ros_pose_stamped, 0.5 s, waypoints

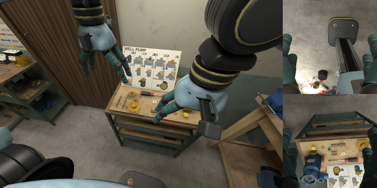R 281 -47 1161, 0 0 -100, 0 100 0, 112, tips 19 -66 131, 19 66 131, -19 66 131, -19 -66 131. L 362 198 1205, 0 0 -100, 0 -100 0, 112, tips 19 66 131, 19 -66 131, -19 -66 131, -19 66 131. Base. Head 15 47. Camera 129 22 1398, 65 18 -74, 26 -97 0
right_pose: {position: {x: 0.2815, y: -0.0470, z: 1.1606}, orientation: {x: 0.000, y: -1.000, z: 0.001, w: 0.001}}
right_gripper: {position: 0.1117}
right_thumb: {thumb_x: 0.0186, thumb_y: -0.0658, thumb_z: 0.1312}
right_index: {index_x: 0.0186, index_y: 0.0657, index_z: 0.1312}
right_middle: {middle_x: -0.0186, middle_y: 0.0657, middle_z: 0.1312}
right_ring: {ring_x: -0.0186, ring_y: -0.0657, ring_z: 0.1312}
left_pose: {position: {x: 0.3621, y: 0.1975, z: 1.2050}, orientation: {x: 1.000, y: 0.001, z: -0.001, w: 0.001}}
left_gripper: {position: 0.1117}
left_thumb: {thumb_x: 0.0186, thumb_y: 0.0661, thumb_z: 0.1310}
left_index: {index_x: 0.0186, index_y: -0.0661, index_z: 0.1310}
left_middle: {middle_x: -0.0186, middle_y: -0.0661, middle_z: 0.1310}
left_ring: {ring_x: -0.0186, ring_y: 0.0662, ring_z: 0.1310}
base: {forward: 0.0000, left: 0.0000, turn_left: 0.000}
head: {pan: 0.262, tilt: 0.826}

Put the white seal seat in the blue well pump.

right_pose: {position: {x: 0.2813, y: -0.0477, z: 1.1607}, orientation: {x: 0.000, y: -1.000, z: 0.000, w: 0.001}}
left_pose: {position: {x: 0.3619, y: 0.1968, z: 1.2052}, orientation: {x: 1.000, y: 0.001, z: -0.001, w: 0.001}}
base: {forward: 0.0573, left: -0.0860, turn_left: 0.299}
